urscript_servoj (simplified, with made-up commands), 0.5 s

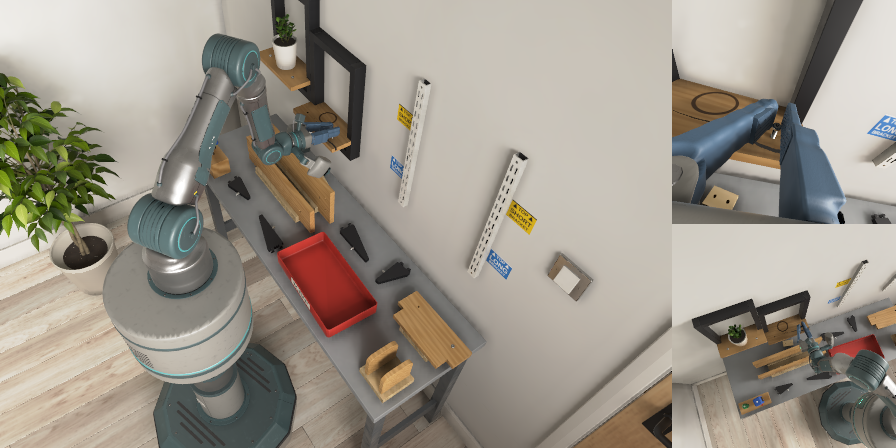R joints -15 52 117 -146 71 -6, 705 40 309, 94 -31 -17, -31 -95 -1, 10. Torso joints 266. Base. Camera -306 -725 1373, 51 38 -77, 61 -79 2
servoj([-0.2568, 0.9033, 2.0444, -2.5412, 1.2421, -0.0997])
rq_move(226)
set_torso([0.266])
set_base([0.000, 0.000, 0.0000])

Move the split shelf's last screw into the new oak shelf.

servoj([-0.2656, 0.7876, 2.2139, -2.4436, 1.2138, -0.1087])
rq_move(231)
